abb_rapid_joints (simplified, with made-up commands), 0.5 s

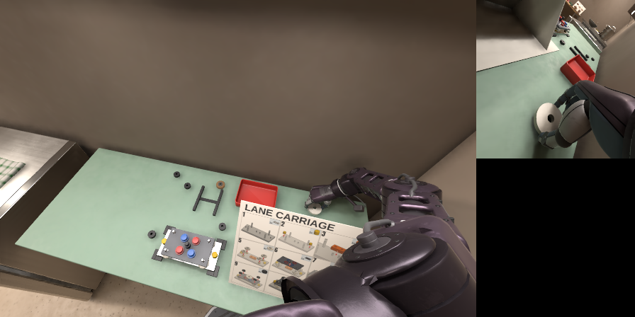R joints 18 58 -59 39 145 -57 -125, 314 -449 21, 0 0 -100, 49 87 0, 31, tips 12 8 104, 12 66 105, 6 37 59, -8 34 52, -17 33 47. Torso joints 864. Base. Camera 119 -37 759, 56 -27 -78, -44 -90 0
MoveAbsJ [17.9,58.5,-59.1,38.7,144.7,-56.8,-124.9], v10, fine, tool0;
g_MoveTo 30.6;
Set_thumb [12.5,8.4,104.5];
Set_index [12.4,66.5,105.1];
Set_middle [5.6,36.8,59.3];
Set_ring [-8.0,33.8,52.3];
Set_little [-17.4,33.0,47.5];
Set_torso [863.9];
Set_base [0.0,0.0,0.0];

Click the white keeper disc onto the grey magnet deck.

MoveAbsJ [9.3,82.1,-52.8,80.8,141.7,-41.8,-104.3], v400, fine, tool0;
g_MoveTo 15.2;
Set_thumb [12.6,23.0,103.5];
Set_index [13.7,52.0,103.3];
Set_middle [5.6,36.8,54.7];
Set_ring [-7.9,33.7,48.4];
Set_little [-17.6,33.1,43.6];
Set_base [0.1,0.1,0.0];
